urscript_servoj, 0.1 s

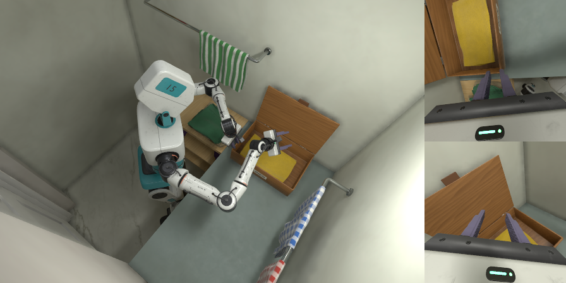R joints 94 45 -81 96 54 -50 -104, 701 -159 1143, 85 27 -45, 4 -89 -46, 61. L joints 97 -1 -83 89 80 -101 38, 448 -64 1010, 29 7 -95, -73 -63 -27, 26. Torso joints 355. Base. Camera 93 -759 2303, 15 49 -86, 98 -21 5
servoj([1.6347, 0.7839, -1.4087, 1.6687, 0.9402, -0.8763, -1.8223]) # right
rq_move(134) # right
servoj([1.6920, -0.0199, -1.4536, 1.5504, 1.3900, -1.7597, 0.6646]) # left
rq_move(203) # left
set_torso([0.355])
set_base([0.000, 0.000, 0.0000])

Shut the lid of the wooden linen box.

servoj([1.6214, 0.7789, -1.4066, 1.6605, 0.8834, -0.7716, -1.8843]) # right
servoj([1.6879, -0.0102, -1.4408, 1.5805, 1.4189, -1.7655, 0.6877]) # left
set_base([0.000, 0.000, -0.0001])
